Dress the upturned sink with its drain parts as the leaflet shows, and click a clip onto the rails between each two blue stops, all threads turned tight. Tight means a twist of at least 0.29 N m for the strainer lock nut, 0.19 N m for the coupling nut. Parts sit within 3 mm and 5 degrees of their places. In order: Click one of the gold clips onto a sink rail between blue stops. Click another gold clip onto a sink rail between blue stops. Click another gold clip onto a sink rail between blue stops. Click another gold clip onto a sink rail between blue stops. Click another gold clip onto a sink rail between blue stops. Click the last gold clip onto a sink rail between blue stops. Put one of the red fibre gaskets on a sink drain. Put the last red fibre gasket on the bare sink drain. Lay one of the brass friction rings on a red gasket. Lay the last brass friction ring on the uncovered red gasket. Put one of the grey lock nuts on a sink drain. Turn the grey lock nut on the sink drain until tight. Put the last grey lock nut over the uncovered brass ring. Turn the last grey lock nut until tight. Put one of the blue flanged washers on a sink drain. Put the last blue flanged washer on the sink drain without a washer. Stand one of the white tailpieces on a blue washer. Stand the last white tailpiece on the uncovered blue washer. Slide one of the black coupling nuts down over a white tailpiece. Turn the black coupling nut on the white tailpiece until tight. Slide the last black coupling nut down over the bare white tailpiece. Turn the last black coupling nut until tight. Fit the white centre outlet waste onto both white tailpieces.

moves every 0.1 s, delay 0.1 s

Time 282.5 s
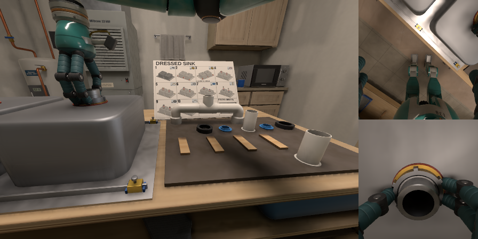C520 R441512327500600500510500400055t500463645i512535646m488536646e515460329 L419461275501600500570499571126t500575645i512426647m488426647e403431208 E454520

R498500499500526500500
R498500499499526501500
R498500499499527501500
R498500499500527500500
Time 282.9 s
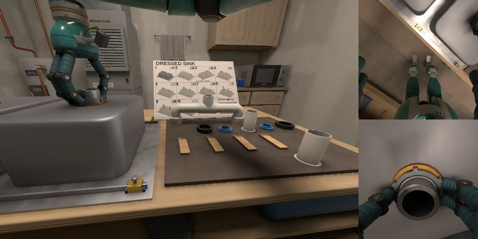C520 R441512326500600500470500405055t500463645i512535646m488536646e515460329 L419461275501600500570499571126t500575645i512426647m488426647e403431208 E454520

R498500499500524500500
R500500500500492500500
hold
hold
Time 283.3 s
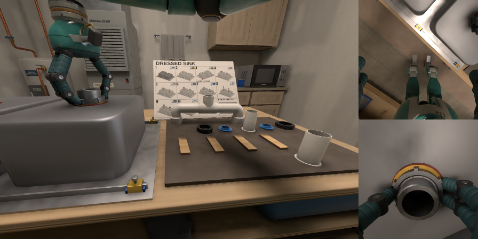C520 R441512326501600500461501408055t500463645i512535646m488535646e515460329 L419461275501600500570499571126t500575645i512426647m488426647e403431208 E454520

hold
hold
R500500500500508500500
R500500500499516500500
R499500500499519500500
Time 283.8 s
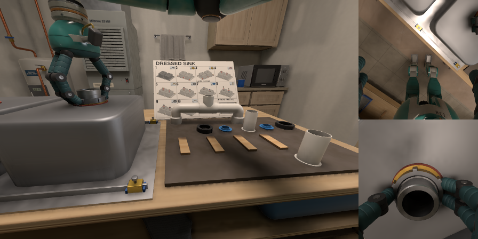C520 R441512326501600500454501411055t500463645i512534646m488536646e515460329 L419461275501600500570499571126t500575645i512426647m488426647e403431208 E454520

R500500500500518500500
R500500500500512500500
R499500501
hold
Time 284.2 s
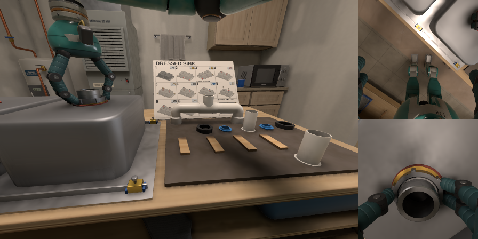C520 R441512326501600500438500422055t500463645i512534646m488537647e515460329 L419461275501600500570499571126t500575645i512426647m488426647e403431208 E454520

hold
R499500501500499501500t500512498i500493499m500490499
R499500501500496501500t500499500i500499500m500500501
Rt500498500i500501500m500502500
Rt500497500i500502500m500503500
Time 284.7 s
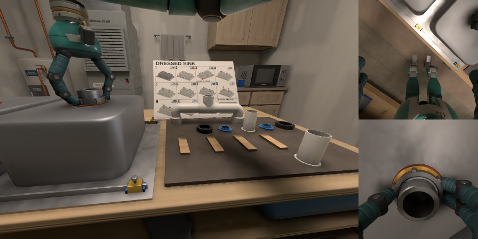C520 R441512326500600499441500420057t500462645i512535647m488538647e515460329 L419461275501600500570499571126t500575645i512426647m488426647e403431208 E454520

Rt500497500i500503500m500504500
Rt500494500i500509500m500506500
Rt500495500i500508500m500504500
Rt500497500i500506500
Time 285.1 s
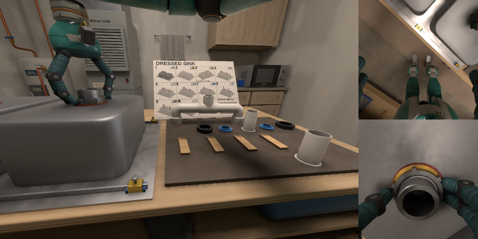C520 R441512326500600499441500420065t500458645i512538647m488542647e515460329 L419461275501600500570499571126t500575645i512426647m488426647e403431208 E454520

hold
R500496500
R500491500
R500484500
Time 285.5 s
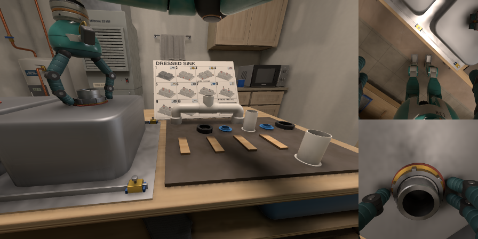C520 R441511326500600499441500420072t500455645i512544647m488544647e515459329 L419461275501600500570499571126t500575645i512426647m488426647e403431208 E454520

R500479500
R500480500
R500486500
R500493500
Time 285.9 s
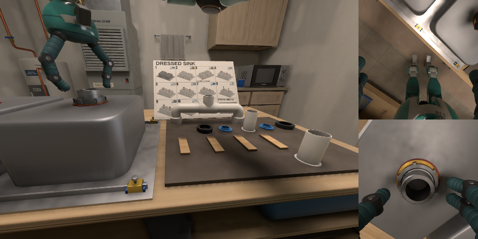C520 R441503326500600499441499420072t500455645i512544647m488544647e515455329 L419461275501600500570499571126t500575645i512426647m488426647e403431208 E454520

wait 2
R500500500
hold
Rt500497501i500503501m500503500
Rt500488503i500512502m500512502
Rt500479502i500522501m500522501
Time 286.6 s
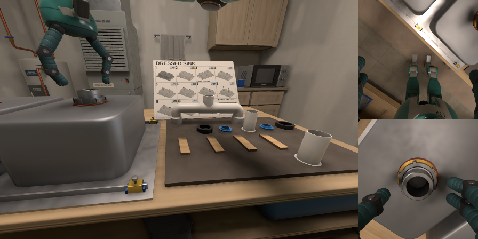C520 R441501326500600499441499420073t500455646i512544647m488544647e515455328 L419461275501600500570499571126t500575645i512426647m488426647e403431208 E454520

Rt500475500i500524500m500524500
Rt500483498i500519498m500519498
Rt500489498
hold
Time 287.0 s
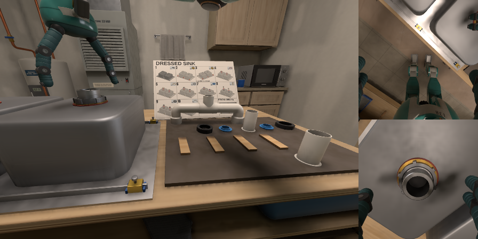C520 R441501326500600499441499420123t500429647i512570648m488570648e515455328 L419461275501600500570499571126t500575645i512426647m488426647e403431208 E454520

hold
R504500501t500502500i500498500m500498500
R509499502t500511500i500489500m500490500
R517499504501500500500t500512500i500488500m500489500
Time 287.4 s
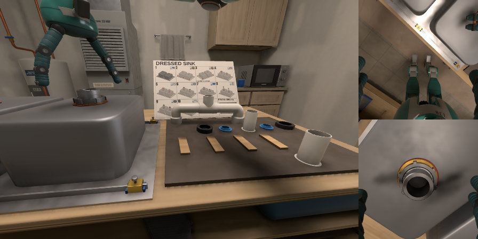C520 R442501326500600499441500420126t500425646i512573647m488573647e515455329 L419461275501600500570499571126t500575645i512426647m488426647e403431208 E454520

R526499506t500510499i500489499m500490499
R535500508t500507499i500490499m500490499
R541502510t500506499i500489499m500489499
R543504510500501500500t500506500i500488500m500488500
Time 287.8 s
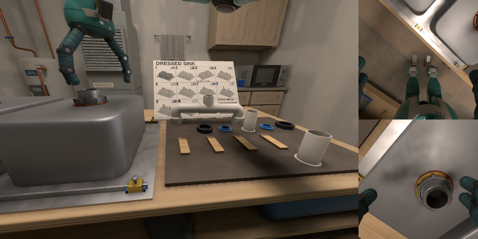C520 R453501329500600500441500420103t500438646i512558647m488560647e526454333 L419461275501600500570499571126t500575645i512426647m488426647e403431208 E454520

R544506510t500506500i500487498m500488500
R545508510500501499500t500507500i500487493m500487495
R545508510t500508500i500487488m500488491
R544508510t500509500i500493492m500488486
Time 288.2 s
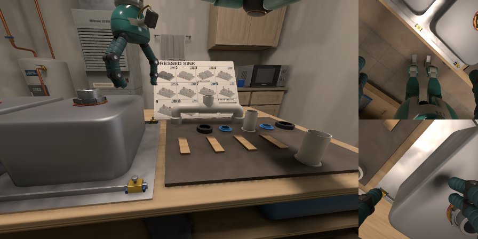C520 R472503333500600501440500420081t500446646i512543644m488545646e546455336 L419461275501600500570499571126t500575645i512426647m488426647e403432208 E454520

R544509510500501499500t500509496i500496493m500496493
R544509510500502499500t500509493i500497495m500496493
R544509510t500509490
R544509510500501500500t500508490
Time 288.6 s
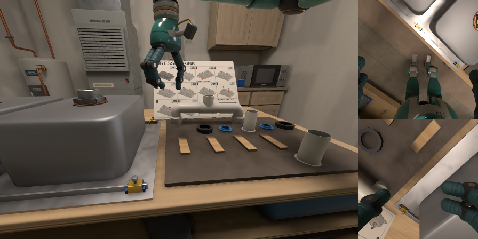C520 R492507337500600501438501421060t500457643i512534634m488534634e566454334 L419461275501600500570499571126t500575645i512426647m488426647e403432208 E454520

R544510510t500504493
R544511510500501500500t500503495
R543513509t500503499i500499499m500499500
R541516509t500506501i500494498m500495498
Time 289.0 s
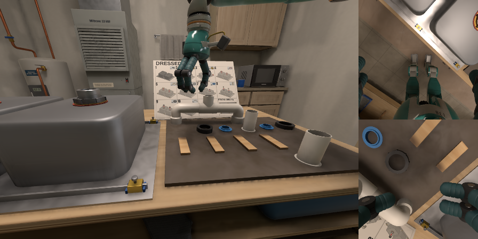C520 R511512341500600501437500422050t500465632i512532632m488532631e584451326 L419461275501600500570499571126t500575645i512426647m488426647e403432208 E454520

R540519509500501499500t500501499i500501500m500501500
R537523509
R533527508t500498498i500503501m500503501
R527530506
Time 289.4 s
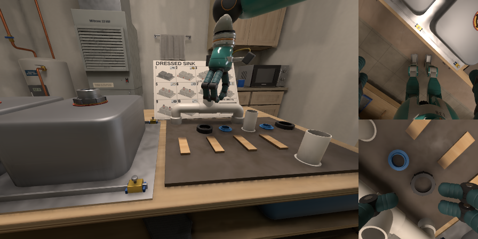C520 R529520345500600501436501423046t500468631i512531631m488531631e596446317 L419461275501600500570499571126t500575645i512426647m488426647e403432208 E454520

R520531505
R512528503
R506524501
R502517500
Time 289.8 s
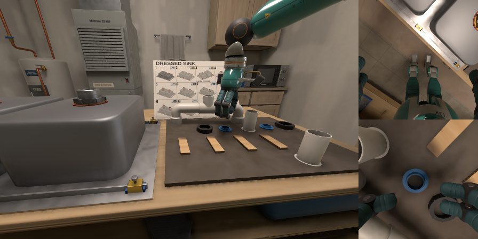C520 R539533347501600501436501423048t500467630i512532631m488532631e599446315 L419461275501600500570499571126t500575645i512426647m488426647e403432208 E454520

R500510500
hold
R500501500
hold
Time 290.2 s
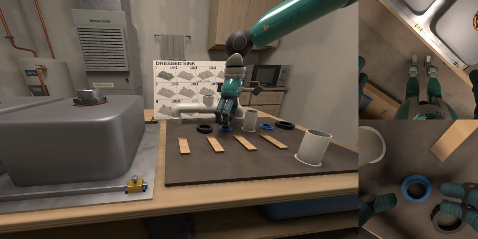C520 R539538347501600501436501423048t500467630i512532631m488532631e598447316 L419461275501600500570499571126t500575645i512426647m488426647e403431208 E454520

hold
R500502501
R500505501
R499510502
R499514502499501501500
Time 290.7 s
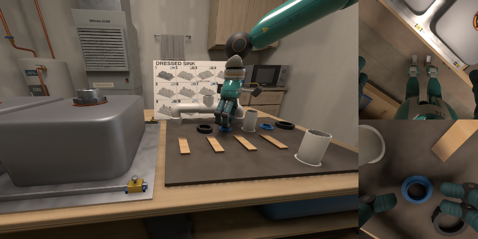C520 R539540348501600501436501423048t500467630i512532631m488532631e598447316 L419461275501600500570499571126t500575645i512426647m488426647e403431208 E454520

R499515502
R500513501500500500500
R500508500
R500504500
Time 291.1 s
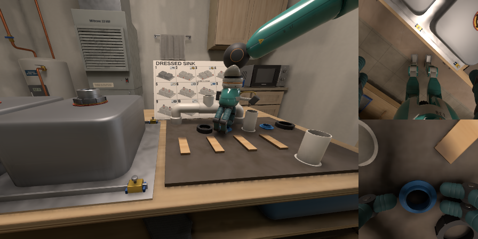C520 R539546348500600500436500423048t500467630i512532631m488532631e596450318 L419461275501600500570499571126t500575645i512426647m488426647e403431208 E454520

hold
hold
Rt500504499i500496499m500496499
Rm500495499
Ri500496500m500495500
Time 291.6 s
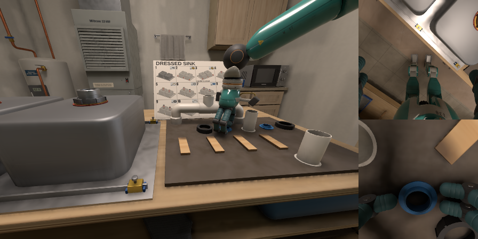C520 R539546348500600500436500423045t500468630i512531631m488531631e596450319 L419461275501600500570499571126t500575645i512426647m488426647e403432208 E454520

R500501500t500506500i500495500m500495500
Rm500495500
Rt500500501i500495500m500498500
Rt500500499i500499500m500499500
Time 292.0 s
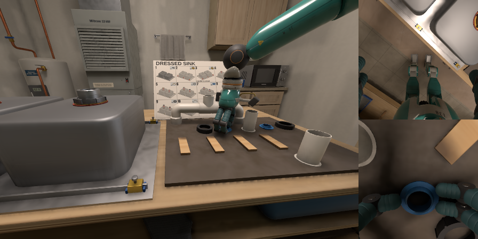C520 R539546348500600500436500423037t500472630i512527630m488527631e596451319 L419461275501600500570499571126t500575645i512426647m488426647e403432208 E454520

Rt500502498i500498499m500498499
Ri500499499
Rt500504499i500498499m500497499
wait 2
R500499500
R500496500
R498491500
R494486499
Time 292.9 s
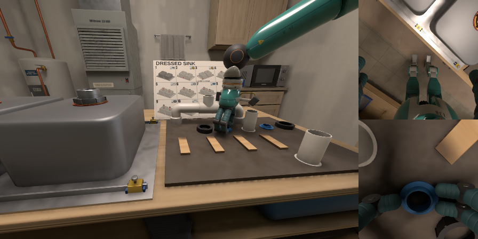C520 R539546348500600500436500423036t500473629i512526630m488526630e596450319 L419461275501600500570499571126t500575645i512426647m488426647e403431208 E454520

R486479497i500498500
R477474495
R465470493
R456467492e478505516
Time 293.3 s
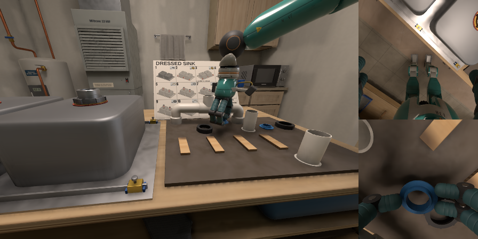C520 R533537347500600500436500423036t500473629i512526630m488526630e595450319 L419460275501600500570499571126t500575645i512426647m488426647e403431208 E454520

R449466491
R445467490
R445470488
R444469489
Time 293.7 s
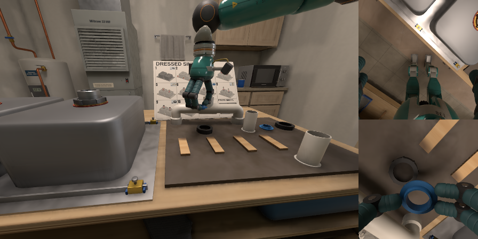C520 R511523343500600500436500423036t500473629i512526630m488526630e583453327 L419461275501600500570499571126t500575645i512426647m488426647e403432208 E454520

R442470489
R441472488
R441475488
R441477488e440495502
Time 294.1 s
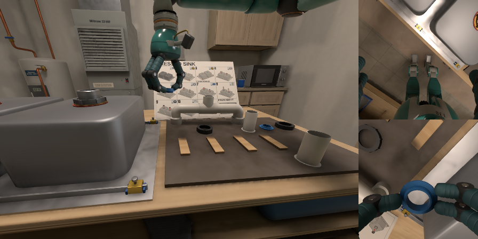C520 R486510338501600500436500423036t500473629i512526630m488526630e560456335 L419461275501600500570499571126t500575645i512426647m488426647e403432208 E454520

R439478488
R439481487
R442485488500500501500
R447491489
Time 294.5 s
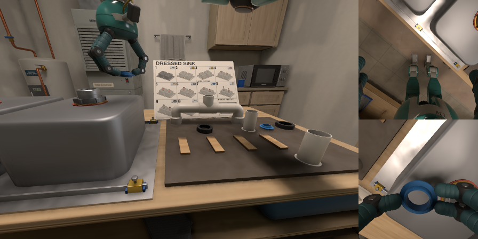C520 R459499333501600500436501423036t500473629i512526630m488526630e532453334 L419461275501600500570499571126t500575645i512426647m488426647e403431208 E454520

R457498492
R468502494
R482505497
R492506499
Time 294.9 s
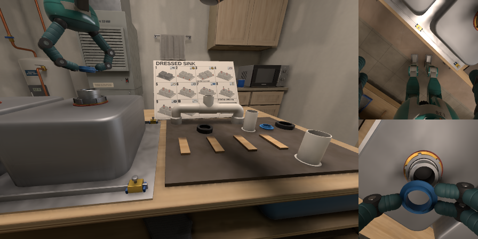C520 R439498330501600500436500423036t500473629i512526630m488526630e512453327 L419461275501600500570499571126t500575645i512426647m488426647e403431208 E454520

R498505500
hold
hold
R502502499
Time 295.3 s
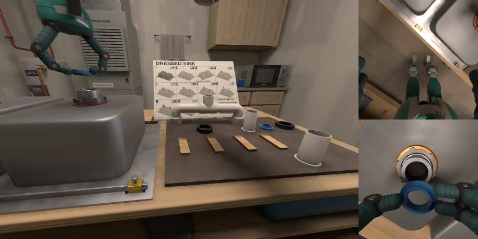C520 R437499329500600500436500423036t500473629i512526630m488526630e511453326 L419461275501600500570499571126t500575645i512426647m488426647e403431208 E454520

R504506497
R507510495
R509513495
R507514495
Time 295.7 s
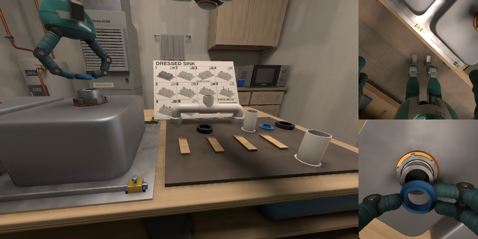C520 R439503328500600501436500423036t500473629i512526630m488526630e513455327 L419461275501600500570499571126t500575645i512426647m488426647e403432208 E454520

R505513497
R502510499
R500507500
R500504500
